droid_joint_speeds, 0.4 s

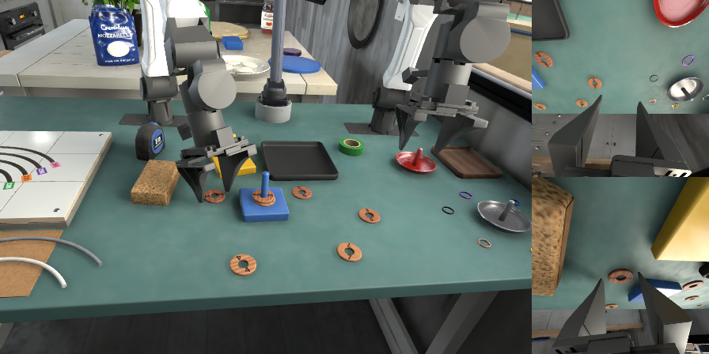R joints 24 11 120 24 84 -12, 388 -144 14, 36 27 -89, -60 80 0, 56. L joints 14 12 90 65 91 3, 389 220 124, 23 -4 -97, 19 98 1, 58. Camera 904 -108 391, -83 10 -55, 7 100 7

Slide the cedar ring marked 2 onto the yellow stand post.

[-0.01, -0.01, 0.02, -0.06, -0.01, 0.00, 0.62, 0.00, 0.00, 0.00, 0.00, 0.00, 0.00, 0.23]
